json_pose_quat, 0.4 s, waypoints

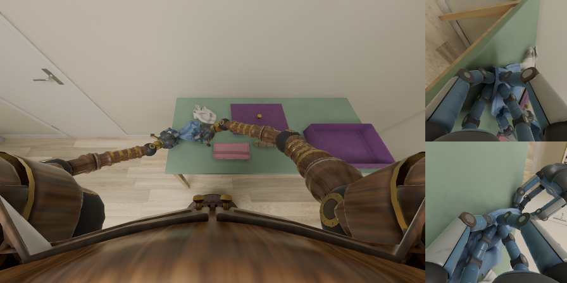R 635 142 835, 0 79 -62, 70 44 56, 8, tips 0 -14 179, 14 0 178, 0 14 179, -12 0 178. L 666 280 829, 72 -38 -58, 69 44 58, 17, tips 0 19 177, 17 0 177, 0 -17 177, -17 0 177. Base. Head 0 62. Camera 101 2 1786, 47 0 -89, 0 -100 0
{"right": {"position": [0.635, 0.142, 0.835], "rotation": [0.167, -0.339, -0.833, -0.405], "gripper": 0.008, "thumb": [0.000, -0.014, 0.179], "index": [0.014, 0.000, 0.178], "middle": [0.000, 0.014, 0.179], "ring": [-0.012, 0.000, 0.178]}, "left": {"position": [0.666, 0.280, 0.829], "rotation": [0.455, 0.526, 0.715, 0.068], "gripper": 0.017, "thumb": [0.000, 0.019, 0.177], "index": [0.017, 0.000, 0.177], "middle": [0.000, -0.017, 0.177], "ring": [-0.017, 0.000, 0.177]}, "base": [0.000, 0.000, 0.000], "head": [0.000, 1.083]}

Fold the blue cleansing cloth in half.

{"right": {"position": [0.635, 0.142, 0.834], "rotation": [0.168, -0.339, -0.832, -0.405], "gripper": 0.007, "middle": [0.000, 0.013, 0.179], "ring": [-0.015, 0.000, 0.178]}, "left": {"position": [0.668, 0.286, 0.829], "rotation": [0.455, 0.537, 0.708, 0.060], "gripper": 0.006, "thumb": [0.000, 0.012, 0.175], "index": [0.008, 0.000, 0.173], "middle": [0.000, -0.007, 0.173], "ring": [-0.008, 0.000, 0.173]}, "head": [0.002, 1.083]}
